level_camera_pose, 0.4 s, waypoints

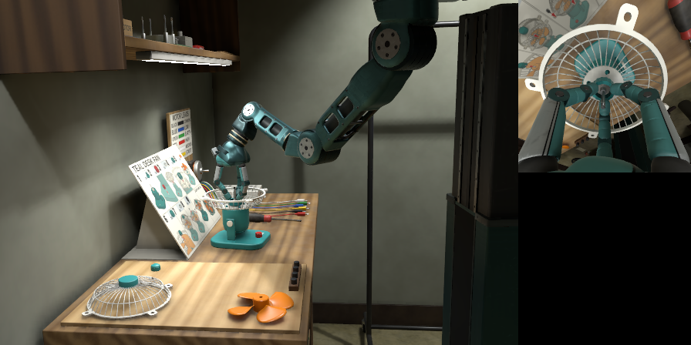R -82 349 1479, 1 100 0, 98 -1 18, 22, tips 0 -20 153, 16 9 152, -16 10 152. Base. Camera 495, -1 19 98, 100 3 0
R479587620501600500598499518022t500500500i500500500m500500500 B500500500

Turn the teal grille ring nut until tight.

R479588619500600500584500445024t500501500i502501502m499501502
